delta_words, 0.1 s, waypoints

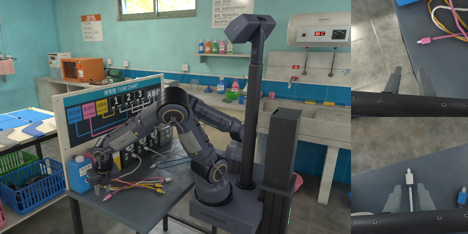R 88 625 1488, 30 90 32, 72 0 -69, 30. L -296 575 847, -20 94 29, 83 0 56, 30. Base. Camera 691, 0 31 95, 100 1 0

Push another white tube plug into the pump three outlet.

R right 6 down 17 away 4 ccw 1 L right 0 B500500500
